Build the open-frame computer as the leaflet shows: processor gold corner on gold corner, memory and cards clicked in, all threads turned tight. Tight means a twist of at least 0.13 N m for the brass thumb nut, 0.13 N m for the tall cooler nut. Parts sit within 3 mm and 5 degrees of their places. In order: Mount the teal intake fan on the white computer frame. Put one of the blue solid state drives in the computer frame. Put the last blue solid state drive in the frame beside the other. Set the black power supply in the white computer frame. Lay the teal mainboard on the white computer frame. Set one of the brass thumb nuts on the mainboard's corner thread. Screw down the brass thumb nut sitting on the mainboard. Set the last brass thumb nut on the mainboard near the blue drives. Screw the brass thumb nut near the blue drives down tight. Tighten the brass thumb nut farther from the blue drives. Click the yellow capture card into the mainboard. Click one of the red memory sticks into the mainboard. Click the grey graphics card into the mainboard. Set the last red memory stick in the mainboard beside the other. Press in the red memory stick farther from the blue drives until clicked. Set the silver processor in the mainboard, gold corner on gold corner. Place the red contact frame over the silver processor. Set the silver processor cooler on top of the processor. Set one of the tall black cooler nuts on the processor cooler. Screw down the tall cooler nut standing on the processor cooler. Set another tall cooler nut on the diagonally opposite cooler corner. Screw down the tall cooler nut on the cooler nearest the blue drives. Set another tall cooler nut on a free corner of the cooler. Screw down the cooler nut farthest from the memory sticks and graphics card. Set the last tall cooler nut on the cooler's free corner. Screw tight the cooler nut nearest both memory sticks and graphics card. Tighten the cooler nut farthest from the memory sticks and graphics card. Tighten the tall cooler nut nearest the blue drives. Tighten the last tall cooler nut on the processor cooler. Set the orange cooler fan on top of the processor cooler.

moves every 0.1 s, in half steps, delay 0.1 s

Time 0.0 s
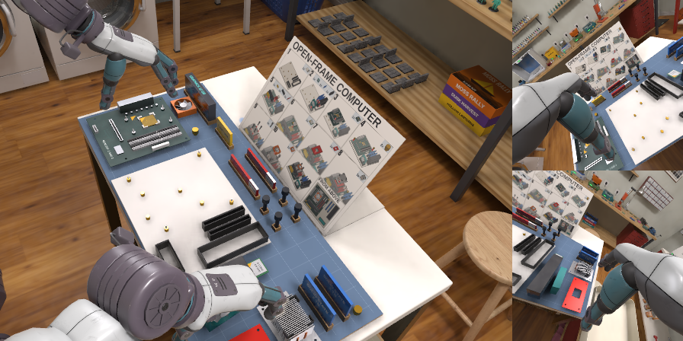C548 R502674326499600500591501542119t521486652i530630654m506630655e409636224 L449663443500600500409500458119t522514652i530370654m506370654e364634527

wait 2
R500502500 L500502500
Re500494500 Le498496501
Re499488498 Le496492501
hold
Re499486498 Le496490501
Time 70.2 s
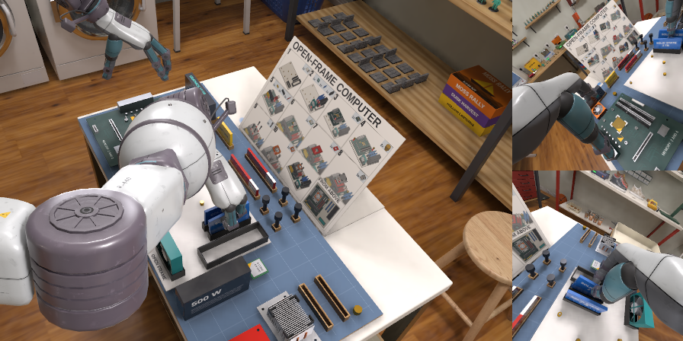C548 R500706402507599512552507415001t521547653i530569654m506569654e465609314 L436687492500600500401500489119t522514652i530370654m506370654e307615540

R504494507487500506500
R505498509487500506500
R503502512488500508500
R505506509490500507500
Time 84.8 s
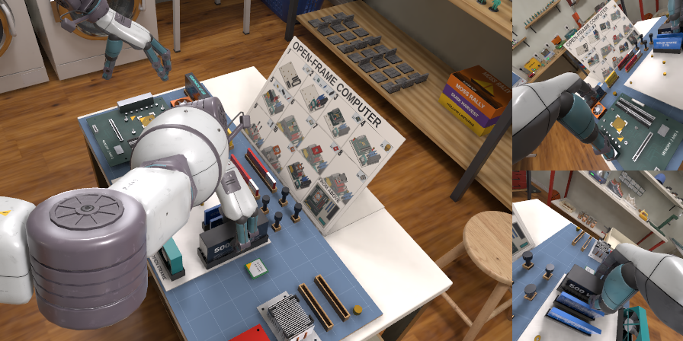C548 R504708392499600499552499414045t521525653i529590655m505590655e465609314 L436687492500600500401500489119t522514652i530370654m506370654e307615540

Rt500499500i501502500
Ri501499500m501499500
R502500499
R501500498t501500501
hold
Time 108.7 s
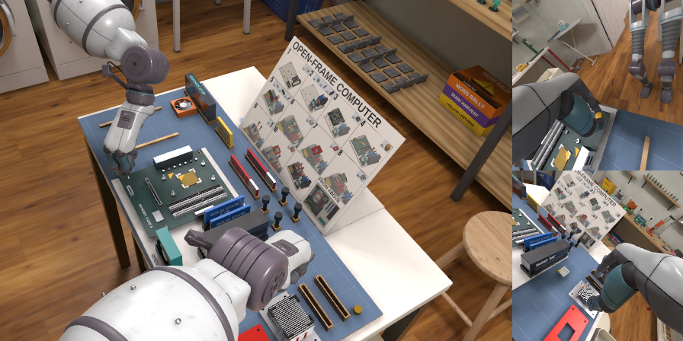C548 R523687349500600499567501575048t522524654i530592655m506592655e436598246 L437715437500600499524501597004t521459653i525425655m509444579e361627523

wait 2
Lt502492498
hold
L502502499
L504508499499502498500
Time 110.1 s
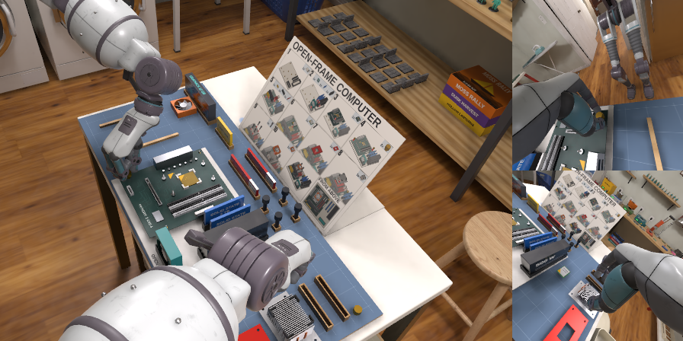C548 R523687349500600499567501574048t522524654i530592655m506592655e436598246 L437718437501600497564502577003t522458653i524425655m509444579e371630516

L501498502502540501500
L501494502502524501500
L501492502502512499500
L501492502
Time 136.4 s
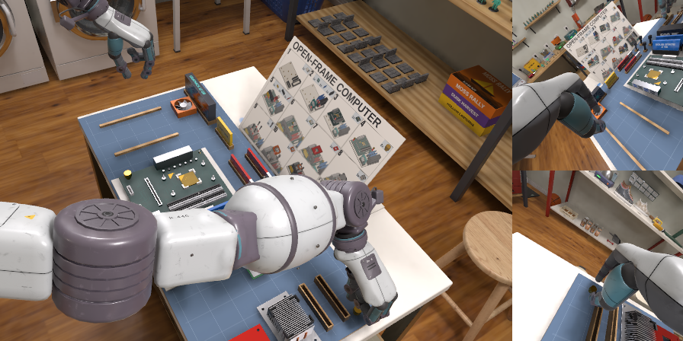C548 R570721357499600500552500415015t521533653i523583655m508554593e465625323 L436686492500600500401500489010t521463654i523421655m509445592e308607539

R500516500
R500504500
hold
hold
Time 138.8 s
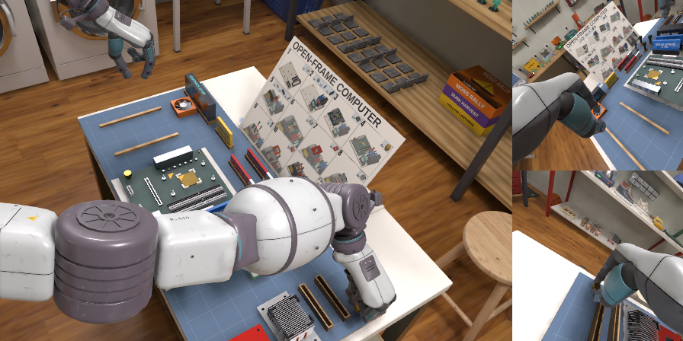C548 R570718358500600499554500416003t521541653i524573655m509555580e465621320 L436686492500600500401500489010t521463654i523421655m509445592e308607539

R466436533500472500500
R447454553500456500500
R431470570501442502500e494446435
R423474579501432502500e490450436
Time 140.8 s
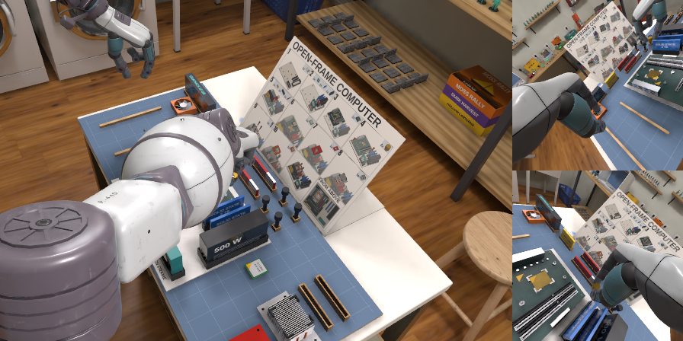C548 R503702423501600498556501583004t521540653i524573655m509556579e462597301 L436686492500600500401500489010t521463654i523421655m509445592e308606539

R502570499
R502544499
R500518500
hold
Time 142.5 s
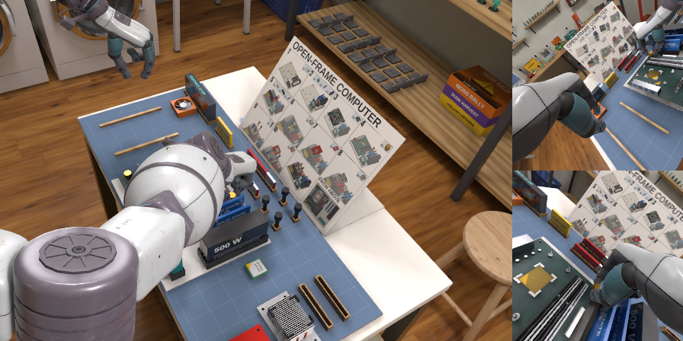C548 R503718424501600498579500561004t523540653i524573655m509556579e464614305 L436686492500600500401500489010t521463654i523421655m509445592e308606539

R500504500499552498500
R500502500498538499500
R500498500498524501500
R500496500498514501500
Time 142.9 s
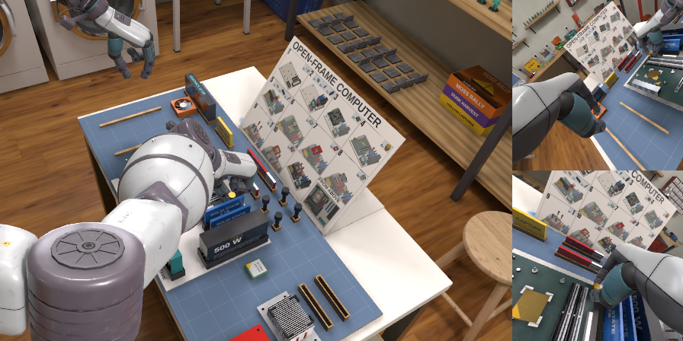C548 R503718423501600498593500537004t522540653i524573655m509556579e464617308 L436686492500600500401500489010t521463654i523421655m509445592e308606539

R500494500
R500496500499502498500
hold
hold
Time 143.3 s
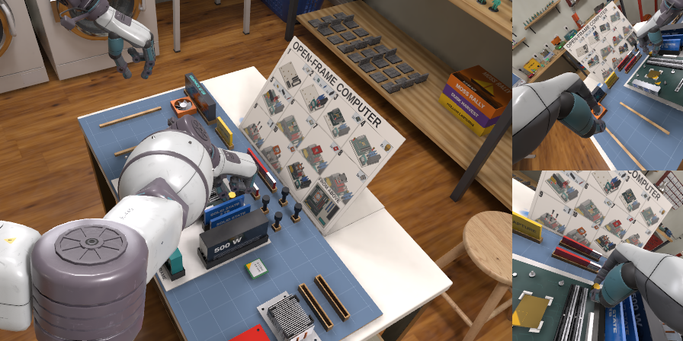C548 R503718423501600497594500533004t523539653i524573655m509556579e465617310 L436686492500600500401500489010t521463654i523421655m509445592e308606539

R500496500t501508498i501494498
Rt500503499i500498499
Rt500499500i500501500
hold
Rt500499500i500501500
Ri500501500
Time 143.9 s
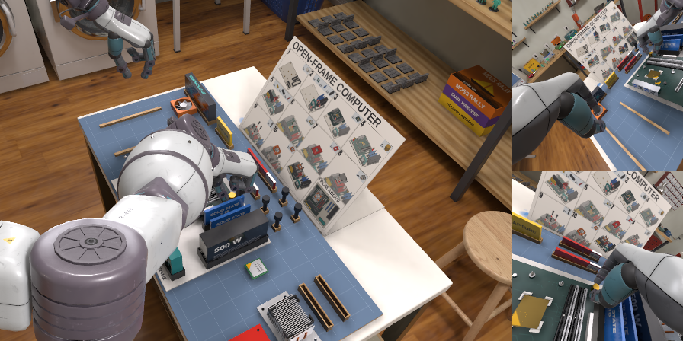C548 R503717423501600497594499533007t522538654i524574655m509556579e465617310 L436686492500600500401500489010t521463654i523421655m509445592e308606539

Rt500497500i499503500
Rt500496500i499504500
Rt500497500m500500501
Rt500500499i500503500m500500502
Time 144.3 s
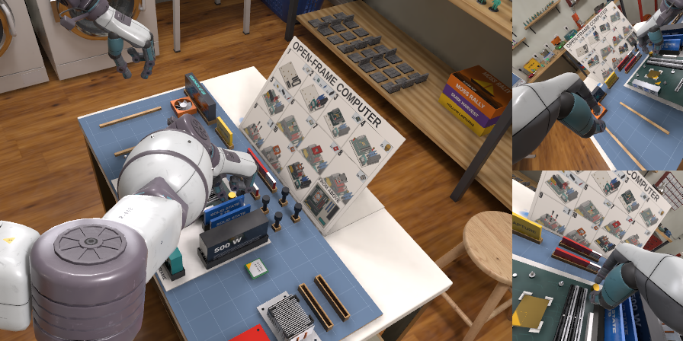C548 R503718423501600497594500533011t522535654i523577655m509556579e465617310 L436686492500600500401500489010t521463654i523421655m509445592e308606539

Rt500502500m500499509
Rt499502500m500499506
Rt499502500m500499509
R498500501496496499500m500500507
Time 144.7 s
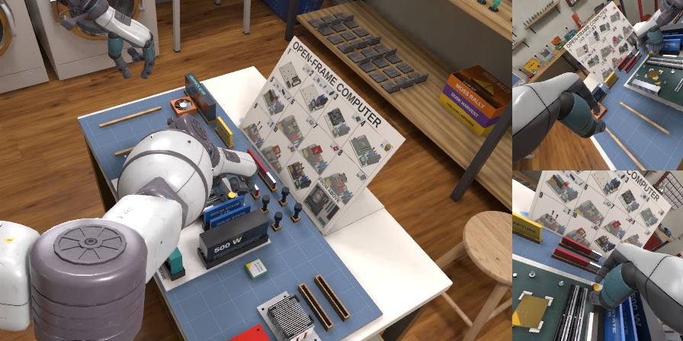C548 R503718423501600497594500533011t522536653i524580655m509554586e465617310 L436686492500600500401500489010t521463654i523421655m509445592e308606539

R499500502491488496500
R497500505485476492500e504478520
R495502506478466488500m500500501
R493500506473462487500m500500501
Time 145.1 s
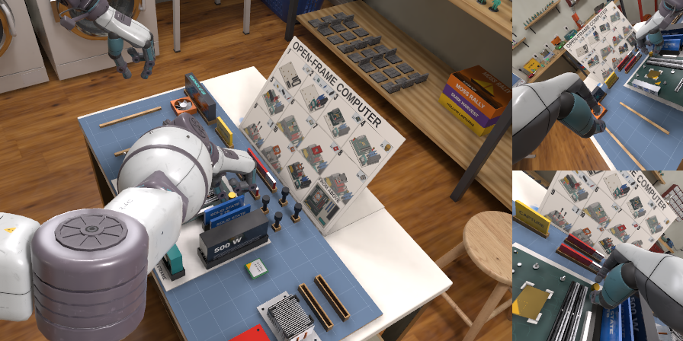C548 R502718424508599487588499548010t521537653i524580655m509554592e465613313 L436686492500600500401500489010t521463654i523421655m509445592e308607539

R493500506473464487500
R497500505481472491500
R495502504488482495500
R481500508495492497500
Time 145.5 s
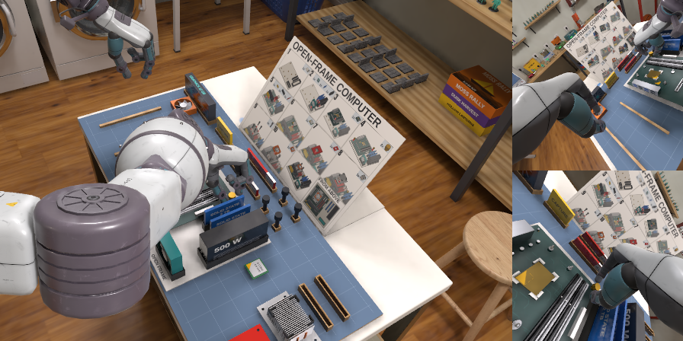C548 R502718424519595476576501565010t521537653i524580655m509554593e465609318 L436686492500600500401500489010t521463654i523421655m509445592e308607539

R467502510
R472502498
R489500482
R507500481
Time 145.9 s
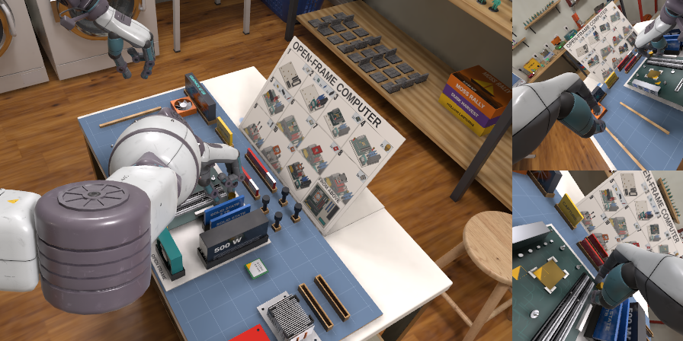C548 R497718424520595476575501566011t521537653i524581656m509554593e465609317 L436686492500600500401500489010t521463654i523421655m509445592e308607539

R518502489
R523502485i499496499
R519502480
R511502474i499494498
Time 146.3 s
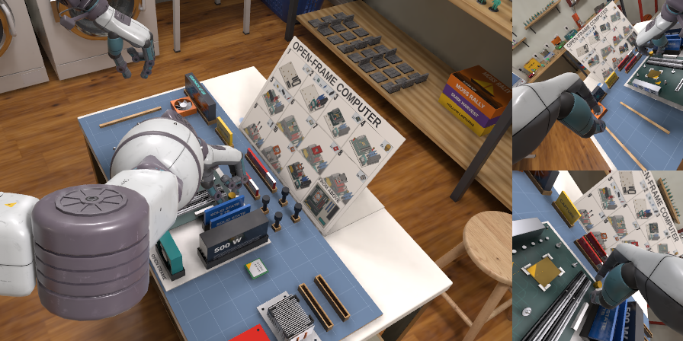C548 R500718422520595476575501566012t521537653i523584656m509554593e465609315 L436686492500600500401500489010t521463654i523421655m509445592e308607540

R503502476i500492498
R516500491
R534500509i501491498
R539500528i500494499
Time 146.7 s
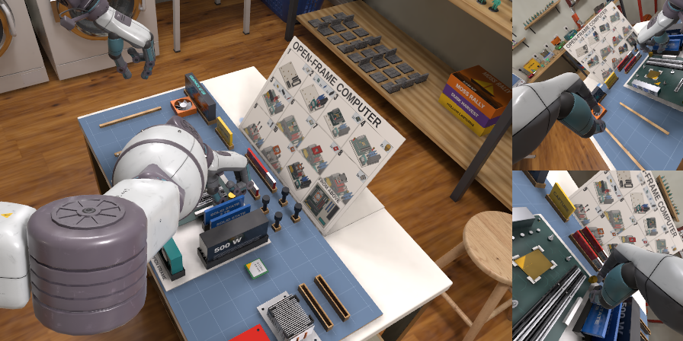C548 R504718420520595476575501566008t524537653i524577654m509554593e465609314 L436686492500600500401500489010t521463654i523421655m509445592e308607539

R530502539t497500500i499501501e503500539
R505502526i499504501e502496527
R483498507
R473498508t505505499
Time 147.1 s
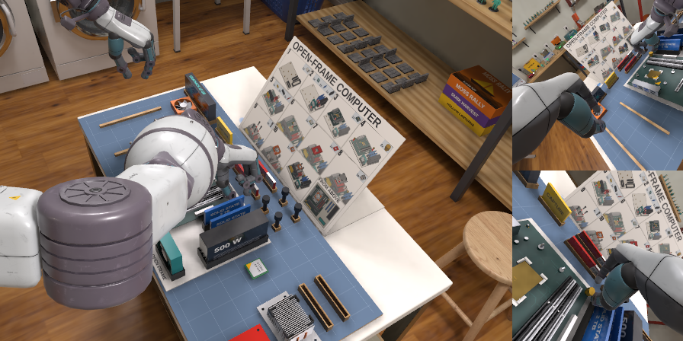C548 R507718425520595475575501566012t517534653i523578655m509554593e465609319 L436686492500600500401500489010t521463654i523421655m509445592e309607539

R475498520
R490498530t507505499
R501498531
R490500515t507512499
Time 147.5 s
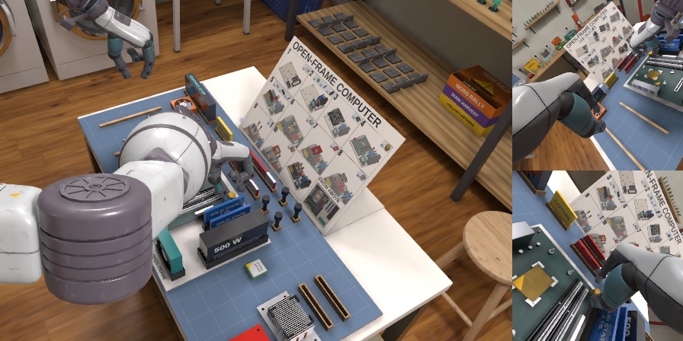C548 R503718429520595475575501566018t522528654i523579655m509554593e466610323 L435686492500600500401500489010t521463654i523421655m509445592e308607539

R471500494t504515498
R466500468t501510498
R471500458t502505499
R493500469t499500500
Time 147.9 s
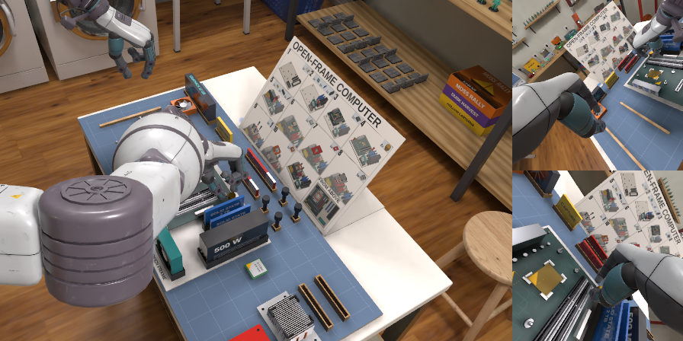C548 R498718425520595476575501566004t524542652i523579655m509554593e466609320 L436686492500600500401500489010t521463654i523421655m509445592e308607540

R511500486t497495501
R521502488t497494501i500495499
R519502480i500495499
R509502474i500494499
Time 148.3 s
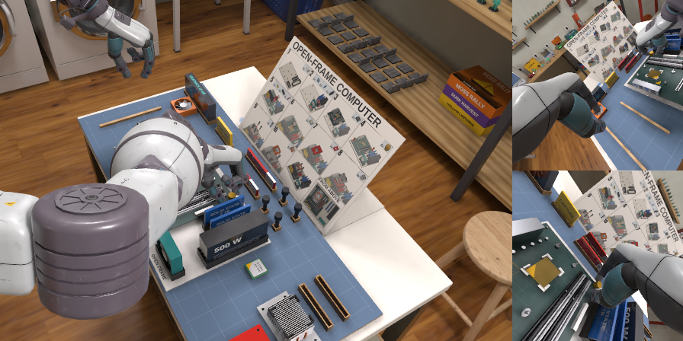C548 R500718422520595476575501566011t522538653i523583655m509554593e465609316 L436686493500600500401500489010t521463654i523421655m509445592e308607540

R501502475i500493499
R516502489i501492499
R534500511i501491498
R540500530e503498532
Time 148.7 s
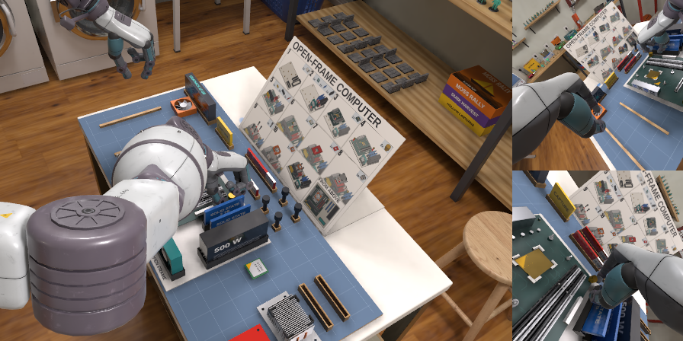C548 R504718420520595476575501566008t524537653i524576654m509554593e465609314 L435686492500600500401500489010t521463654i523421655m509445592e308607539

R530502539t497500500i500501500e504500541
R505502524i499504501e502498527
R483498507e500498506
R473496508t505505500
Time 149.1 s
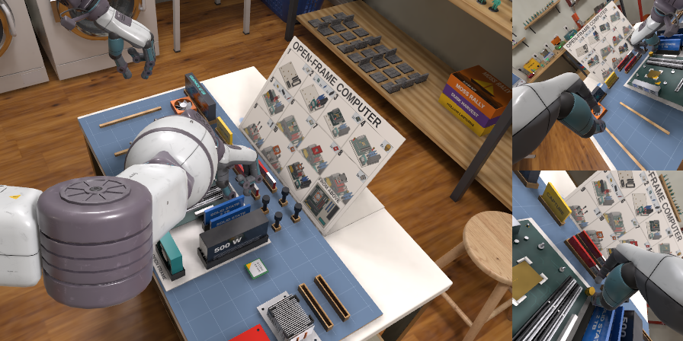C548 R507718425520595475575501566012t517534653i523578655m509554593e465609319 L436686492500600500401500489010t521463654i523421655m509445592e308606539

R475500520i500501500
R490500530t506504499
R503500530t507506499
R490498515t507511498
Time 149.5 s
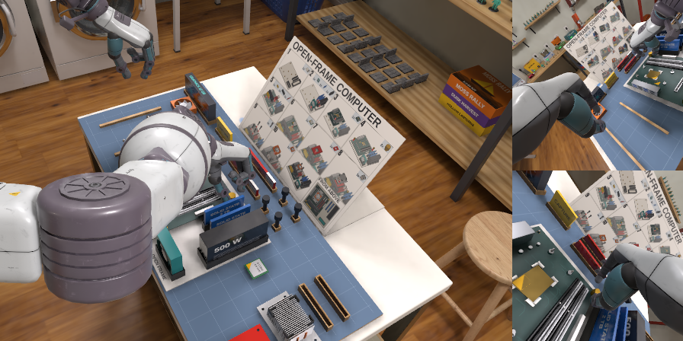C548 R503718428520595475575501566019t521527655i523579655m509554593e465609323 L435686492500600500401500489010t521463654i523421655m509445592e308607539

R469500494t505515497
R464500471t501511498
R471500458t502506499
R493498469t500501500
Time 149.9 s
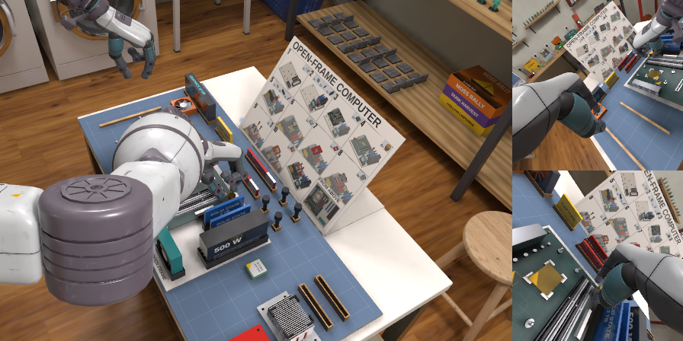C548 R498718424520595476575501566004t524543652i523580655m509554593e465609318 L436686492500600500401500489010t521463654i523421655m509445592e308607539

R511500486t498496501
R521504488t497494501i499495499
R519504480i499495499
R509502474i500494499
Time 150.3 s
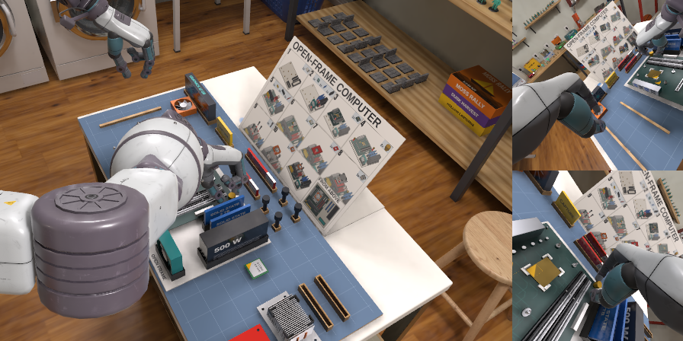C548 R500718423520595476575501566010t522539653i523583655m509554593e465609317 L435686493500600500401500489010t521463654i523421655m509445592e308607539

R503500476i500493499
R516500491i501491498
R533500505i501491498
R529500508i500498499
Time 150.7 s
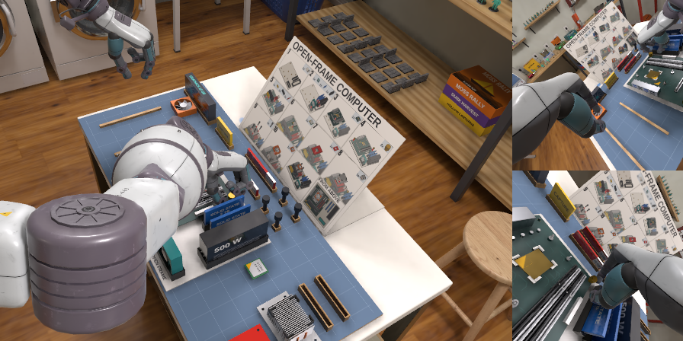C548 R504718420520595476575501566007t524537653i524576654m509554593e465609314 L435686492500600500401500489010t521463654i523421655m509445592e308607539

R514502504t497499500i500503501
Rt496499500i499504501
R501500498
R502500501t496500500
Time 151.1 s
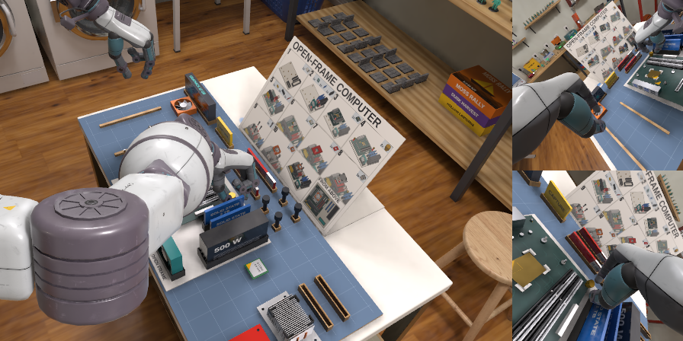C548 R506718421520595476575501566009t524537653i523579655m509554593e465609315 L436686492500600500401500489010t521463654i523421655m509445592e308607539

R511500518t495499500
R518500532t495499500
R503502524
R483500507t501501500e500494508
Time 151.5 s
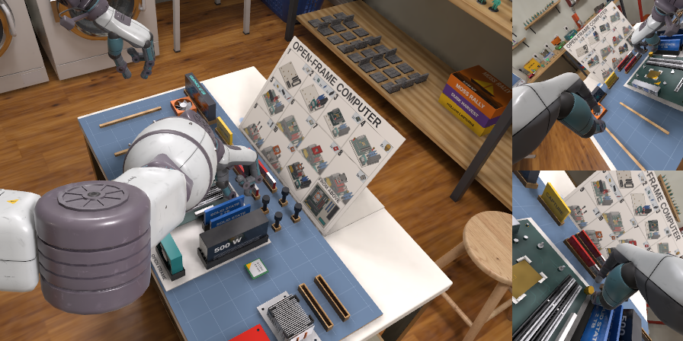C548 R507718425520595475576501566012t516534653i523579655m509554593e465610319 L436686492500600500401500489010t521463654i523421655m509445592e308606539

R475498507t504503500
R476498519t506502500
R488500529t508503500
R499500532t509506500
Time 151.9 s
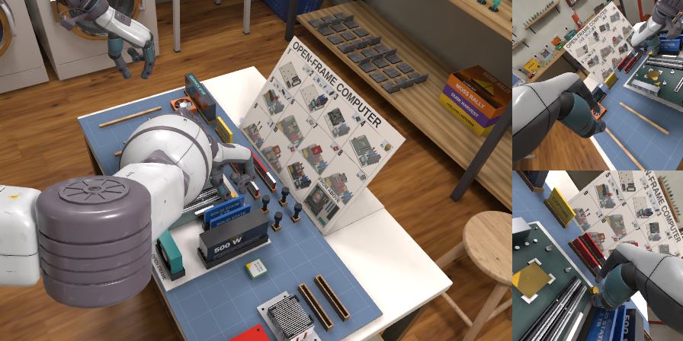C548 R504718427520595475575501566017t516529654i523579655m509554593e465609321 L436686492500600500401500489010t521463654i523421655m509445592e308606539

R488500516t509511499
R470500496t507515498
R464500471t503512498
R471500458t503506499
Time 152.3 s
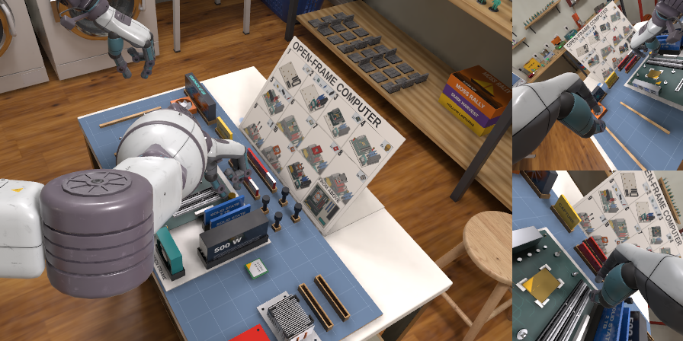C548 R499718427520595475575501566006t524541653i523579655m509554593e466609320 L436686492500600500401500489010t521463654i523421655m509445592e308606539

R493500469t501502499
R511500486t497497500
R521502488t496494501i500495499
R519502480i500494499
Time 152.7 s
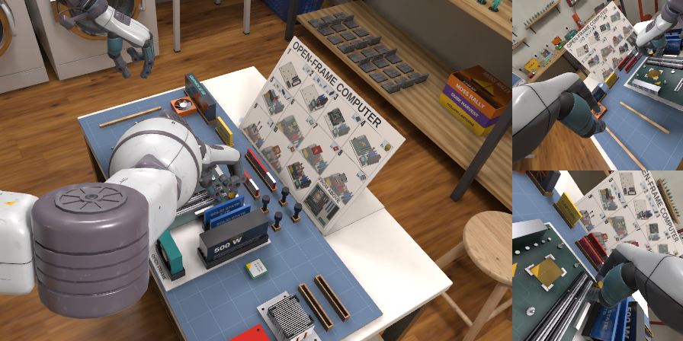C548 R499718423520595476575501566008t523540653i523583656m509554593e465609317 L435686493500600500401500489010t521463654i523421655m509445592e308606539

R509502474
R502502477i500493499
R516502491i501491498
R534500509i501491498
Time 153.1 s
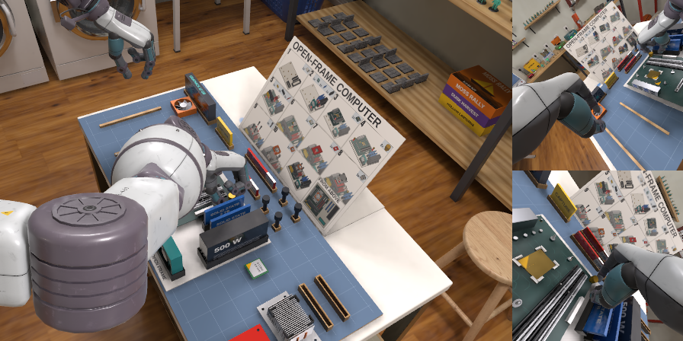C548 R502718419520595476575501566009t523537653i523580655m509554593e465609314 L436686492500600500401500489010t521463654i523421655m509445592e309606539

R540500530t498499500i501494499
R530500539t497499500i500502501e504500541
R503502524i499504501e502496527
R483498505
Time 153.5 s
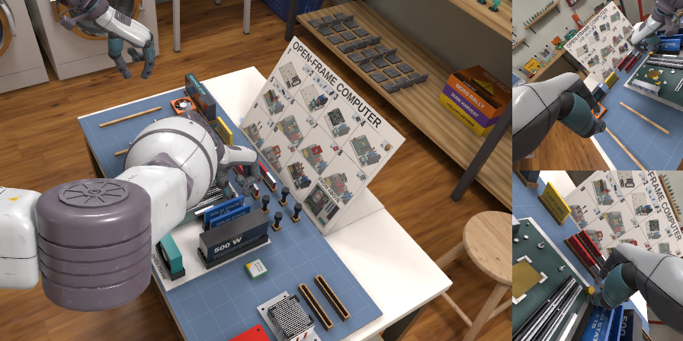C548 R508719425520595475575502566012t518532654i524576655m509554593e465609319 L436686492500600500401500489010t521463654i523421655m509445592e308607539

R476498509t504505499
R476500519t505505499i500501500
R490500530t506505499
R501498531t507507499
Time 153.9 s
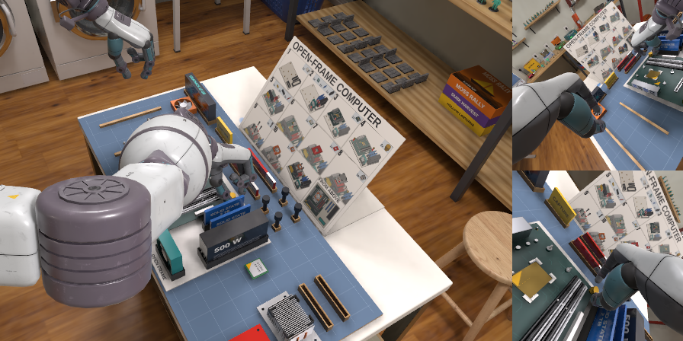C548 R504718427520595475575501566017t517529654i523579655m509554593e465609322 L436686492500600500401500489010t521463654i523421655m509445592e308606539

R488498516t507512499
R470498496t505516498
R464500471t502512498
R471500458t502506499
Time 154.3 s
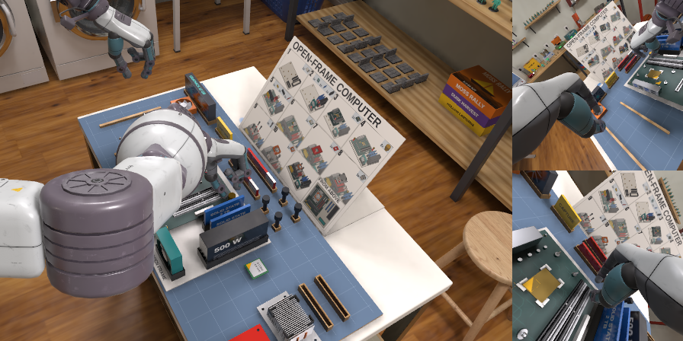C548 R500718428520595475575501566006t523541653i523579655m509554593e466609322 L436686492500600500401500489010t521463654i523421655m509445592e308606539

R493500469t500501500
R513500486t497495501
R521502488t497494501i499495499
R519502480t497494501i499495499
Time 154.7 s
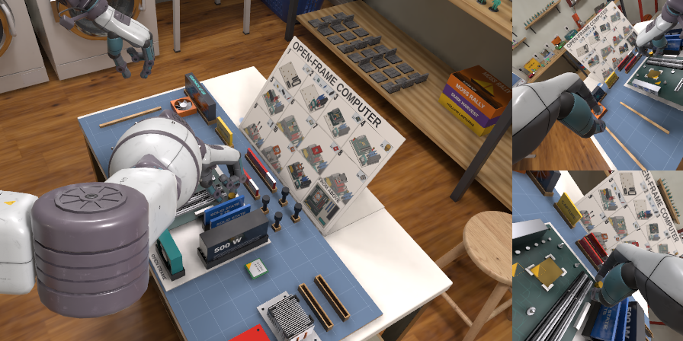C548 R499718424520595476575501566007t523541653i524583656m509554593e465609317 L435686493500600500401500489010t521463654i523421655m509445592e308606539

R509502474t499497500i500494498
R503502474i500493498
R516502491i501491498
R534500511
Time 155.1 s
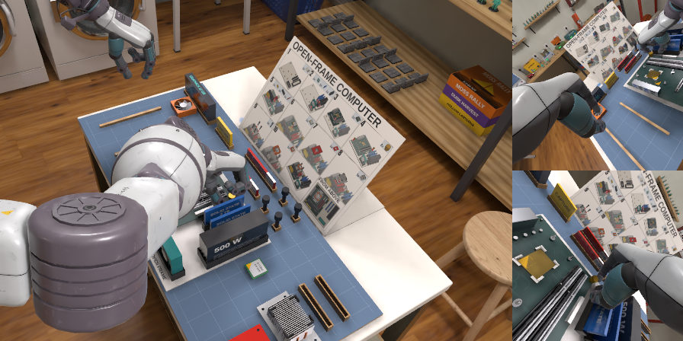C548 R502718419520595476575501566009t523537653i523580655m509554593e465609314 L436686492500600500401500489010t521463654i523421655m509445592e309606539

R540500530i501494499
R530500539t497499500i500501500e504498541
R503502524i499503501
R483498507i499504501
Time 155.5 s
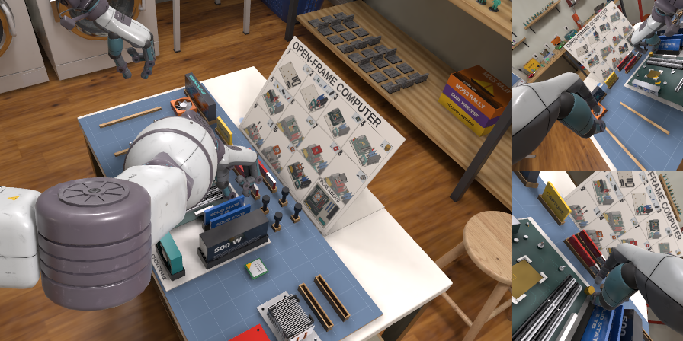C548 R508719425520595475575502566012t518533653i524576654m509554593e465609319 L436686492500600500401500489010t521463654i523421655m509445592e308607539

R473498508t504505500
R475498520t506504500
R490500530t507505500
R501500531t508507499
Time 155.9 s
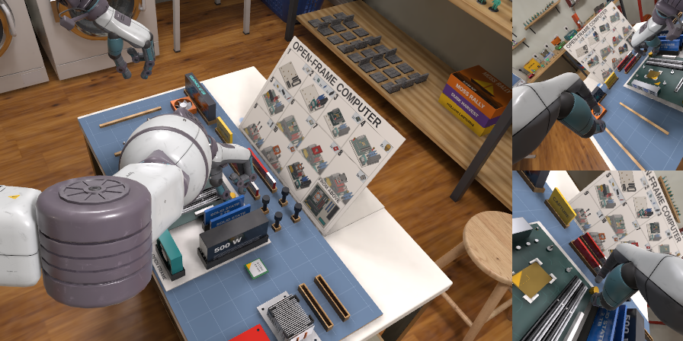C548 R503718426520595475575501566015t517531654i523579655m509554593e466609320 L436686492500600500401500489010t521463654i523421655m509445592e308607539

R490500515t507512498
R469500494t504515497
R464500469t501511498
R471500458
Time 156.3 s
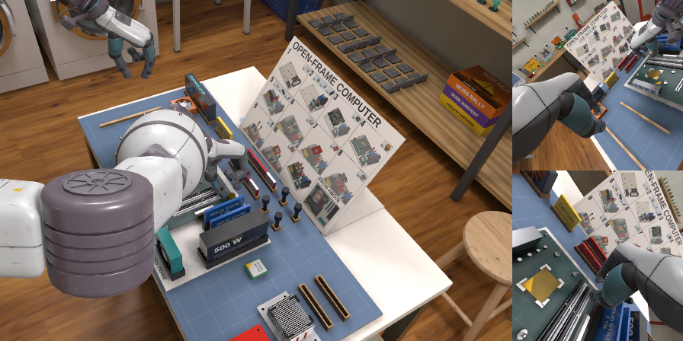C548 R499718427520595475575501566005t524541652i523579655m509554593e466609320 L436686492500600500401500489010t521463654i523421655m509445592e308607540

R493500469
R511500486t498496501
R521502488t497494501i500495499
R519502480i500495499
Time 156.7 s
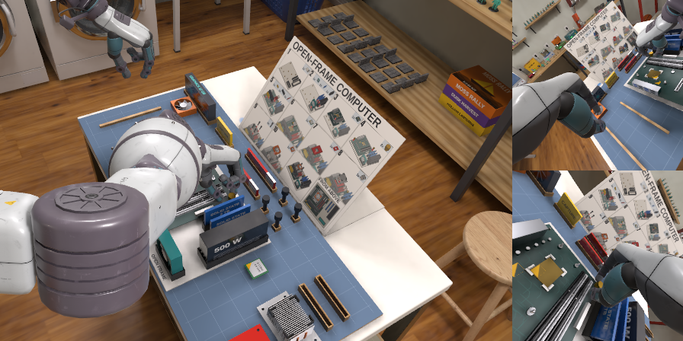C548 R499718424520595476575501566007t524542653i523583655m509554593e465609317 L435686493500600500401500489010t521463654i523421655m509445592e308607539

R509504474i500494499
R503502474i500493499
R516500489i501492498e499494498
R534500511i501492498
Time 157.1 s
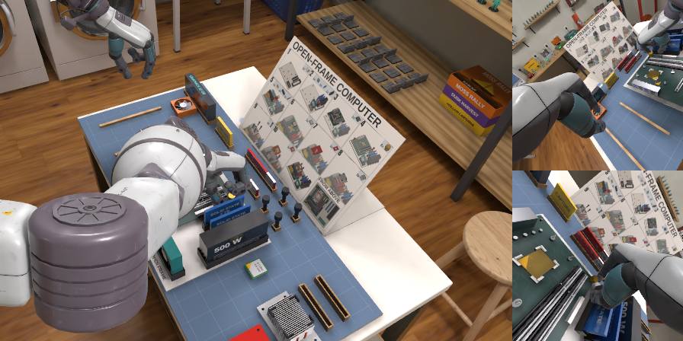C548 R501718419520595476575501566009t522538653i523580655m509554593e465609314 L436686492500600500401500490010t521463654i523421655m509445592e308607539

R541500532
R530504539t497499500i500502501
R505502524i499503501
R483498505
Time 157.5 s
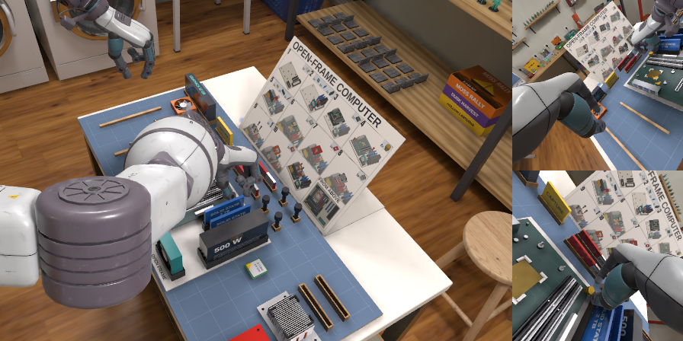C548 R508719425520595475576502566012t518533654i524577654m509554593e465609319 L436686492500600500401500489010t521463654i523421655m509445592e308607539

R473496508t504504499
R475498520t505504500i500501500
R490500530t505504500
R503500530t506506499
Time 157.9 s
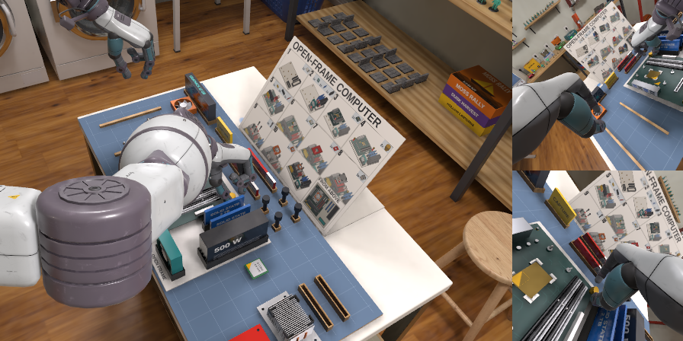C548 R503719427520595475575501566017t518529654i523579655m509554593e466609322 L436686492500600500401500489010t521463654i523421655m509445592e308607539

R490500515t507511498
R472500498t504515497
R474500491t502511498
hold
